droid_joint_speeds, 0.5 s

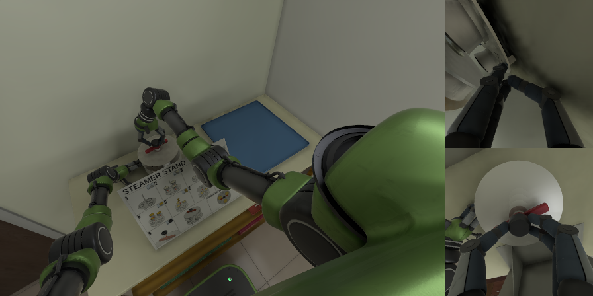R joints -6 47 58 36 -89 115, 734 -89 176, -1 -1 -100, -24 -97 2, 29, tips 0 -24 145, 12 23 146, -12 22 146. L joints -7 41 30 12 -40 -85, 782 21 22, 41 -77 -48, 31 62 -72, 0, tips 0 -9 135, 12 -28 158, -12 -12 156. Torso joints 679. Base. Head -33 51. Camera 97 -41 838, 52 -34 -78, -54 -84 0

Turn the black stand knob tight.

[-0.13, -0.15, 0.28, -0.85, 0.38, 1.43, 0.90, 0.000, 0.010, -0.004, 0.000, -0.010, -0.003, 0.000, -0.009, -0.002, 0.00, 0.00, 0.00, 0.00, 0.00, 0.00, 1.00, 0.000, 0.000, 0.000, 0.000, 0.000, 0.000, 0.000, 0.000, 0.000, 0.000, 0.000, 0.000, 0.000, 0.00, 0.00]
